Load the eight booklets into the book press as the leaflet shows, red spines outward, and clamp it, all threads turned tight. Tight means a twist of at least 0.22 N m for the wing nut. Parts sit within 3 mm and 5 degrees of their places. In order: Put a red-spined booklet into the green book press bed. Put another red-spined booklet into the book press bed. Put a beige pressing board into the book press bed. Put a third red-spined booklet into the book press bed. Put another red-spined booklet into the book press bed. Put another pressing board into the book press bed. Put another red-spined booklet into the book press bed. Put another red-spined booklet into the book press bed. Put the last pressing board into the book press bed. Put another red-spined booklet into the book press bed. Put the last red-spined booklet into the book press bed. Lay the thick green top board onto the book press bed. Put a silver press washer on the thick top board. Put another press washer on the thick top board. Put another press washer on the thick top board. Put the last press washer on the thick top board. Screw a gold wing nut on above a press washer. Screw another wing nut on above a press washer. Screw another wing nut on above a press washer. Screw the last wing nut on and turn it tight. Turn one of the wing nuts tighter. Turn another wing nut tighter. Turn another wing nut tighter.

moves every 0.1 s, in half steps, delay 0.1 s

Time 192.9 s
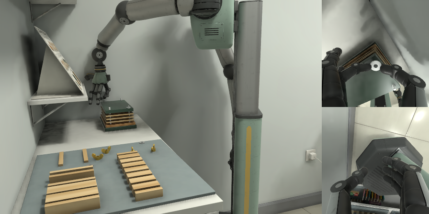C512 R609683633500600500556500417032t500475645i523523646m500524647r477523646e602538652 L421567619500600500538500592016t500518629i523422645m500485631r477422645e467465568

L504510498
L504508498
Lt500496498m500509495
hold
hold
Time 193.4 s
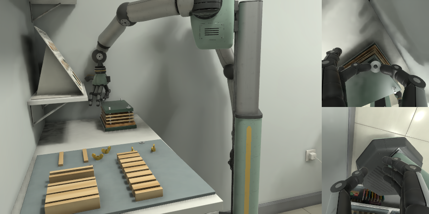C512 R609683633500600500556500417032t500475645i523523646m500524647r477523646e602538652 L420568620500600500538500592016t500518628i523422645m500484631r477422645e467466569

L506496495
L511488491
L516484477
L518482464t500496499m500506498
L519490452t500496498i500499500m500505498
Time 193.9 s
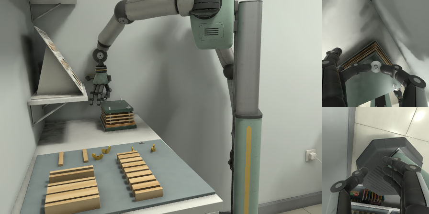C512 R609683633500600500556500417032t500475645i523523646m500524647r477523646e602538652 L422567618500600500538500592016t500519629i523422645m500486630r477422645e465463564

L516504453t500495498
L508516471
L505524489t500494497i500501500m500506497
L503522500m500507497
L502514501
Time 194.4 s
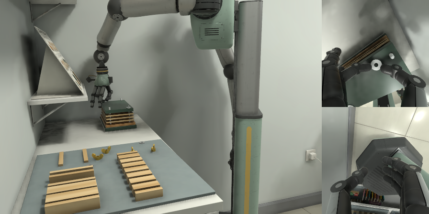C512 R609683633500600500556500417032t500475645i523523646m500524647r477523646e602538652 L425569609500600500538500592016t500519629i523422645m500485630r477422645e461462554

L501508498
L502506497m500509496
L502494497
L503482500
L501468506t500494497
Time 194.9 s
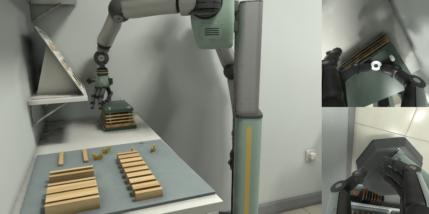C512 R609683633500600500556500417032t500475645i523523646m500524647r477523646e602538652 L425570610500600500538500592016t500518629i523422645m500485630r477422645e461462555

L498462513
L493468527
L491480538
L491488533
L494494523
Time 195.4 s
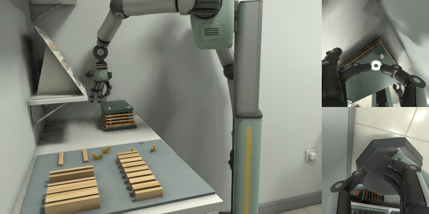C512 R609683633500600500556500417032t500475645i523523646m500524647r477523646e602538652 L423563615500600500538500592016t500518629i523422645m500485631r477422645e463459560

L499496509
hold
hold
hold
L501502498
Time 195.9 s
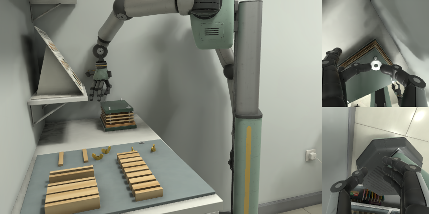C512 R609683633500600500556500417032t500475645i523523646m500524647r477523646e602538652 L423562619500600500538500592016t500518629i523422645m500485631r477422645e465460564

L502508497
L505514496
L505518496
L503518495
L503516495
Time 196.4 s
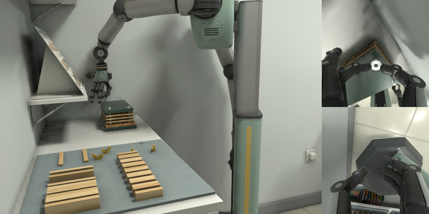C512 R609683633500600500556500417032t500475645i523523646m500524647r477523646e602538652 L423565618500600500538500592016t500518629i523422645m500485631r477422645e465462565

L502514497
L501512498
L503510500
L504508498
L502506497
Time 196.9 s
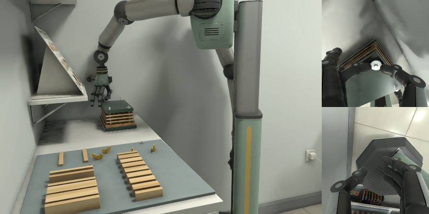C512 R609683633500600500556500417032t500475645i523523646m500524647r477523646e602538652 L423569618500600500538500592016t500518629i523422645m500485631r477422645e465465565

L502504497
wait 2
Lt500497498m500505498
L502498497t500501500m500501500
Lm500499500
L502494497t500501500
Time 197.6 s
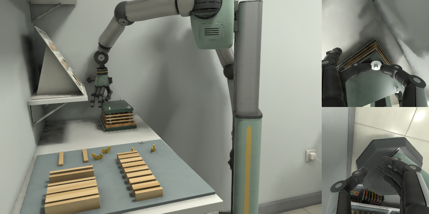C512 R609683633500600500556500417032t500475645i523523646m500524647r477523646e602538652 L423570618500600500538500592016t500519629i523422645m500485631r477422645e466465565

L509476494500498500500t500502500m500498500
L524460487500494500500t500503500i500494497m500496500r500494497e484474464
L556462473500484500500t500503500i500485492m500495500r500486492e471476433
L586472458500476500500i500483491r500486492e466484413
L606476447500470500500i500484490m500498500r500487491e472488407
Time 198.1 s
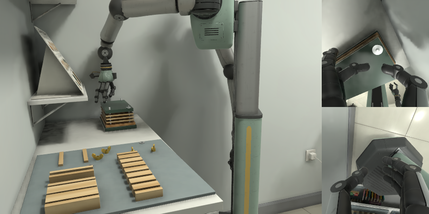C512 R609683633500600500556500417032t500475645i523523646m500524647r477523646e602538652 L432564615500600500530500595023t500521629i523413641m500481631r477414641e462461557

L615478441500466500500i500489491r500488492
L612484434501464498500i500493494r500491493
L603492426500462497500r500493495
L589498416500458497500i500497498e495524421
L576504406498458499500r500496496
